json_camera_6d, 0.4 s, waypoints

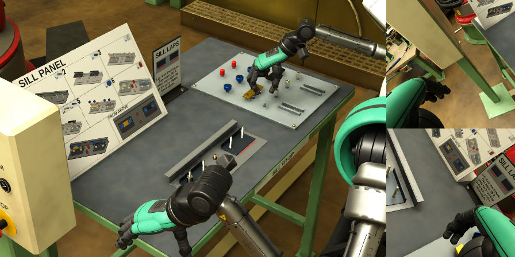R 215 -119 1790, -1 81 58, -100 -2 1, 27, tips 15 26 124, 24 68 125, 7 68 125, -10 40 66, -21 39 60. L -60 214 1069, -1 81 59, 88 28 -38, 96, tips 15 12 123, 21 -106 124, 4 -106 125, -13 -107 122, -28 -104 102. Base. Camera 1029, 1 -81 -59
{"right": {"position": [0.215, -0.119, 1.790], "rotation": [-0.016, 0.580, -0.814, -1.000, -0.020, 0.006], "gripper": 0.027, "thumb": [0.015, 0.026, 0.124], "index": [0.024, 0.068, 0.125], "middle": [0.007, 0.068, 0.125], "ring": [-0.010, 0.040, 0.066], "little": [-0.021, 0.039, 0.060]}, "left": {"position": [-0.060, 0.214, 1.069], "rotation": [0.473, -0.516, 0.714, 0.881, 0.283, -0.379], "gripper": 0.096, "thumb": [0.015, 0.012, 0.123], "index": [0.021, -0.106, 0.124], "middle": [0.004, -0.106, 0.125], "ring": [-0.013, -0.107, 0.122], "little": [-0.028, -0.104, 0.102]}, "base": [0.000, 0.000, 0.000]}

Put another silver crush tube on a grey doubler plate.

{"right": {"position": [0.267, -0.148, 1.864], "rotation": [-0.207, 0.571, -0.794, -0.978, -0.123, 0.166], "gripper": 0.027, "thumb": [0.015, 0.026, 0.124], "index": [0.024, 0.068, 0.125], "middle": [0.007, 0.068, 0.125], "ring": [-0.010, 0.040, 0.066], "little": [-0.021, 0.039, 0.060]}, "left": {"position": [-0.060, 0.214, 1.069], "rotation": [0.473, -0.515, 0.714, 0.881, 0.283, -0.379], "gripper": 0.096, "thumb": [0.015, 0.012, 0.123], "index": [0.021, -0.106, 0.124], "middle": [0.004, -0.106, 0.125], "ring": [-0.013, -0.107, 0.122], "little": [-0.028, -0.104, 0.102]}, "base": [0.000, 0.000, 0.000]}
